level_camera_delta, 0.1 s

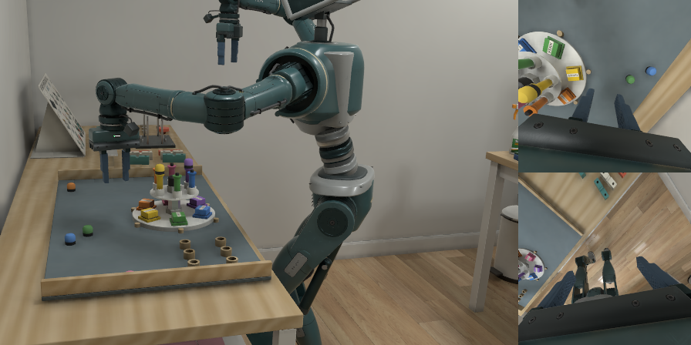R -98 168 1989, 0 100 0, 31 0 95, 110. L -335 408 1371, 1 100 0, -87 1 -49, 38. Base. Camera 557, 1 27 96, 100 -4 0

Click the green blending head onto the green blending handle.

R500500500 L465533475499500501500 B500500500
